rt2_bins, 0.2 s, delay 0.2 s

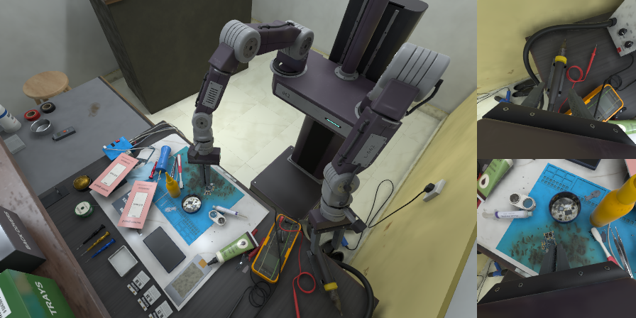R 566 -141 28, 28 25 -93, 66 -75 0, 6. L 484 313 104, 22 31 -93, 83 -56 1, 56. Camera 805 249 837, -41 -38 -83, -70 72 2

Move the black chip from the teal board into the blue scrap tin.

0 128 128 128 128 128 128 247 127 127 130 128 128 128 125
